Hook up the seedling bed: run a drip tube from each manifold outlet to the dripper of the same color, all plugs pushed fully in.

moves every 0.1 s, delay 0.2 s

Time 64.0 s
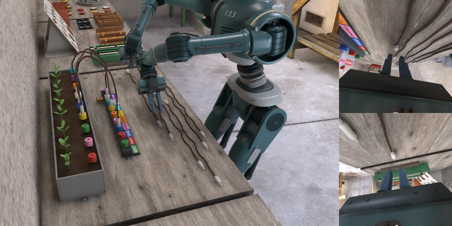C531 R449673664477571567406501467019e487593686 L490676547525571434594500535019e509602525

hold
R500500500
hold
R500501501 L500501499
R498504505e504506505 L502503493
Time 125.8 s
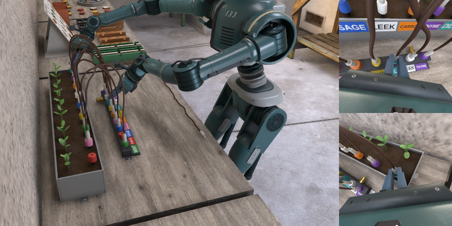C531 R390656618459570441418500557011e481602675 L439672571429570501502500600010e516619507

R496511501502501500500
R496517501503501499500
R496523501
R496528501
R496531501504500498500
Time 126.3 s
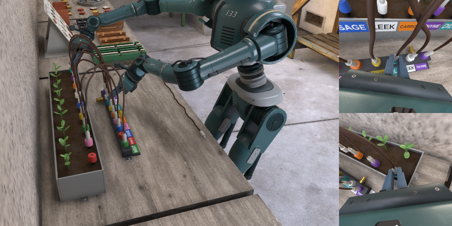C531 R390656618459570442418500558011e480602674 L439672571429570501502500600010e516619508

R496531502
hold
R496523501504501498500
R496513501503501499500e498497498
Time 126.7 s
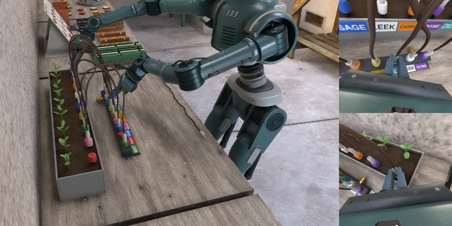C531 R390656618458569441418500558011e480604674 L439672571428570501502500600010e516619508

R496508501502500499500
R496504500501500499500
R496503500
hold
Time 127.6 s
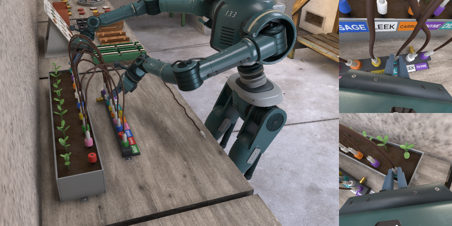C531 R390656618459569441418500557012e481602675 L439672571429570501502500600010e516619507

hold
hold
R499500500
hold
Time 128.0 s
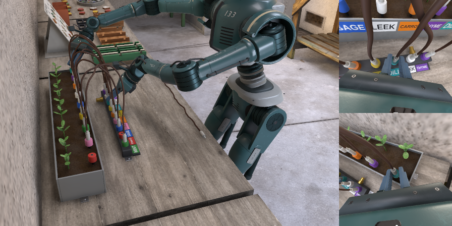C531 R389657618458570442418500558020e480602675 L437673571429570501502500600019e516619508

hold
R506492509 L511495499
R513483517 L522490499
R520476520 L529485499497503496500e502488486
R524474517502499500500 L532485499494506492500e500481487
R529480516508496499500 L532485498492507489500
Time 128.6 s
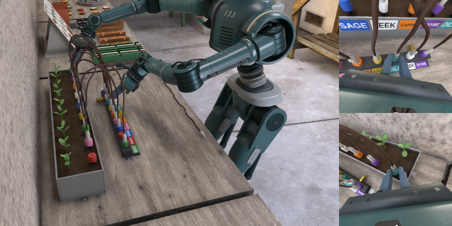C531 R392653621458570442419499558019e483600680 L442671570429570501502500600019e517619505

R533489514514494497500 L532486498491508487500
R535495513516493497500 L531486498491509486500
R535498513517492497500 L531488497491509486500
R535500514517492497500e513489512 L531489495490509486500
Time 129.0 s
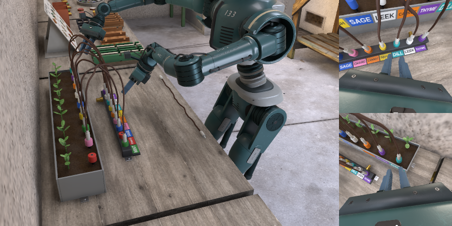C531 R404645628462576448416494554019e491592691 L456664570440580500513509599019e517611501

R536500513517493497500e513488511 L532491493490509486500
R536502512517493497500 L532494490490509486500
R536503511517492497500 L531497488491509487500e501486495
R536504510517492497500 L530500486491509487500e502489494
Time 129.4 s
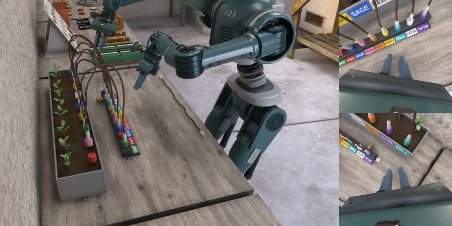C531 R420644634470589465410486542019e496588696 L470659568457590495529519594019e517604499

R536506510517493497500 L529503484490508486500
R535507508516493497500 L528506482490508486500
R535509508516492497500 L527507481491509486500
R535509506517492497500 L527507481491509487500
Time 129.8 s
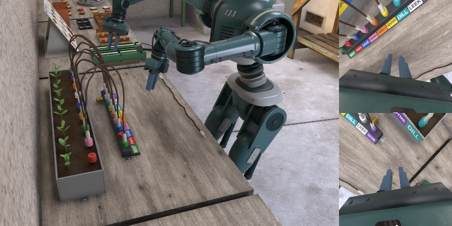C531 R435646638476596485406480527019e500586699 L483659562475596487545524586019e517599497

R535510505517493497500 L526508481490509487500
R535510505517493497500 L526508481490509487500
R536511505517493497500 L526508481491509486500
R535511505516493497500 L526508480491508486500e500495500
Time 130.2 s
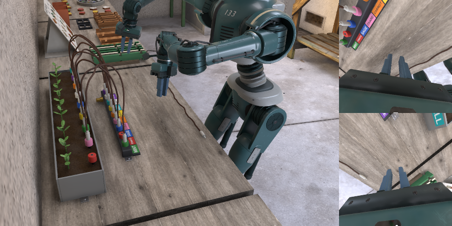C531 R451650641480598507403479511019e501586700 L495662554491597475561525575019e518599495

R534511504516493497500 L525508481490508487500e498486501
R535511505517492497500e485494484 L525507482490509487500e497486505
R535511505517492497500 L525507482491509487500e497488506
R534512504516493497500 L526507481491509487500e497492506
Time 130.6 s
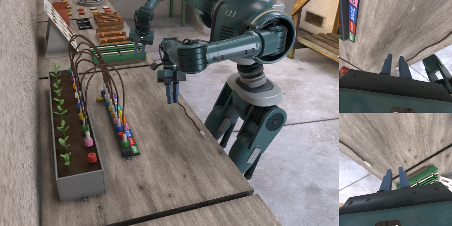C531 R466655643481594529402482495019e497586697 L506666545506592462575520563019e518597495

R533514503516493497500 L526508481491509487500e498499504
R530518503516493497500 L525509481491509487500e496498510
R527523503516493497500 L525509481490509487500e495498510
R521529502515493498500 L524511482491508488500
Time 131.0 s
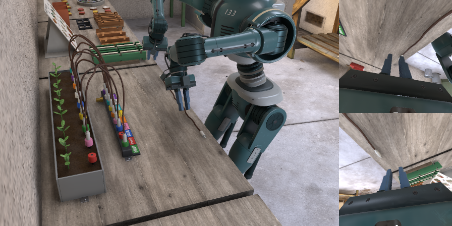C531 R481660645480585549403489480019e489584687 L518669537518584448586512549019e517594497

R515535501514494498500 L524516483492507489500
R507533500508497498500 L517518487495504493500
R502527500502499499500 L510518493
R501515500 L504512498
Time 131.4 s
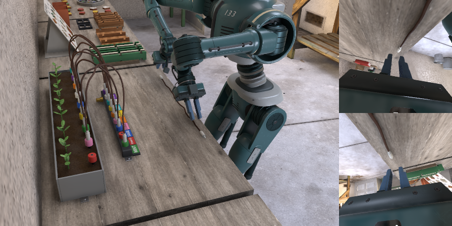C531 R491672646477572565405498469019e477593668 L528674529525572435593501537019e516596500

R500505499
hold
R500500500
R500500501 L500500499
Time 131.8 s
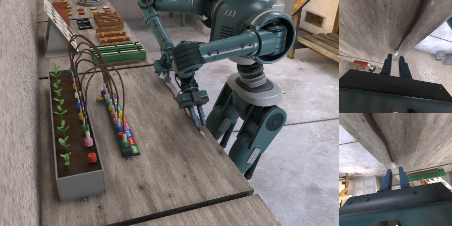C531 R491680646477571567405499468019e476599665 L531679527526570434593500536019e516600501

R500503504500501500500 L502502496500501500500
R499507507 L504505492500502500500
R499511509500501500500 L504509489501502500500
R499512508 L504511490501502500500
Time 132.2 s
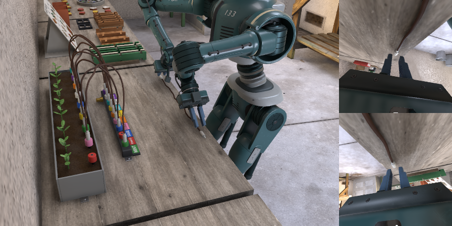C531 R491680647477571567405499468019e476599666 L531680527526571434593500536019e516600500

R499511505 L503511493
R499510503 L501510497
R500508501 L501508499
R500505500 L500505500
